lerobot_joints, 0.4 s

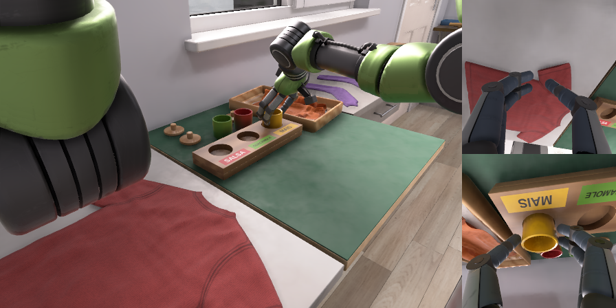R joints 9 -16 109 -38 -64 -85, 454 -330 856, 44 3 -90, -6 100 0, 58, tips 0 -38 145, 12 36 146, -12 38 147. L joints 4 6 101 39 -95 110, 517 180 921, 0 0 -100, 28 -96 0, 19, tips 0 19 145, 12 -17 146, -12 -17 147. Torso joints 708. Base. Camera -63 250 1173, 67 -55 -50, -65 -76 -3
{"right_j1.pos": 9.3, "right_j2.pos": -16.5, "right_j3.pos": 109.1, "right_j4.pos": -37.8, "right_j5.pos": -64.0, "right_j6.pos": -84.9, "right_grip.pos": 46, "right_thumb_x.pos": 0.0, "right_thumb_y.pos": -37.8, "right_thumb_z.pos": 144.8, "right_index_x.pos": 11.5, "right_index_y.pos": 36.5, "right_index_z.pos": 146.3, "right_middle_x.pos": -11.5, "right_middle_y.pos": 37.8, "right_middle_z.pos": 146.7, "left_j1.pos": 3.7, "left_j2.pos": 6.1, "left_j3.pos": 101.0, "left_j4.pos": 39.1, "left_j5.pos": -95.0, "left_j6.pos": 110.5, "left_grip.pos": 15, "left_thumb_x.pos": 0.0, "left_thumb_y.pos": 18.5, "left_thumb_z.pos": 145.4, "left_index_x.pos": 11.5, "left_index_y.pos": -17.1, "left_index_z.pos": 146.5, "left_middle_x.pos": -11.5, "left_middle_y.pos": -17.5, "left_middle_z.pos": 146.8, "t1.pos": 707.5, "forward.pos": 0.0, "left.pos": 0.0, "turn_left.pos": 0.0}

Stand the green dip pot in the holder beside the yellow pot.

{"right_j1.pos": 4.4, "right_j2.pos": -10.2, "right_j3.pos": 111.9, "right_j4.pos": -34.4, "right_j5.pos": -72.8, "right_j6.pos": -103.5, "right_grip.pos": 54, "right_thumb_x.pos": 0.0, "right_thumb_y.pos": -43.0, "right_thumb_z.pos": 145.8, "right_index_x.pos": 11.5, "right_index_y.pos": 42.2, "right_index_z.pos": 146.3, "right_middle_x.pos": -11.5, "right_middle_y.pos": 42.7, "right_middle_z.pos": 146.7, "left_j1.pos": 3.7, "left_j2.pos": 6.2, "left_j3.pos": 100.9, "left_j4.pos": 39.1, "left_j5.pos": -95.0, "left_j6.pos": 110.5, "left_grip.pos": 15, "left_thumb_x.pos": 0.0, "left_thumb_y.pos": 18.8, "left_thumb_z.pos": 145.4, "left_index_x.pos": 11.5, "left_index_y.pos": -16.8, "left_index_z.pos": 146.4, "left_middle_x.pos": -11.5, "left_middle_y.pos": -18.1, "left_middle_z.pos": 146.7, "t1.pos": 707.6, "forward.pos": 0.0, "left.pos": -0.1, "turn_left.pos": 0.0}
